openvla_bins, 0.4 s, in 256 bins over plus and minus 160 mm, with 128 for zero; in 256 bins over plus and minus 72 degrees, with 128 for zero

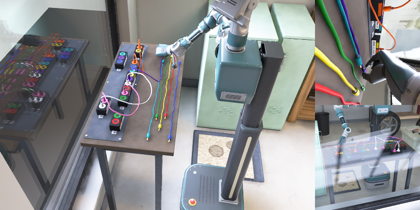R 29 -337 1963, 3 -4 100, -100 -8 3, 8, tips 15 30 124, 16 63 126, 6 43 74, -10 40 66, -21 39 59. Base. Camera 1120, 0 -73 -69

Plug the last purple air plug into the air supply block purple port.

128 132 132 128 128 128 22 128 128 128 128 128 128 128 128 128 128 128 128 128 128 128 128 128 128
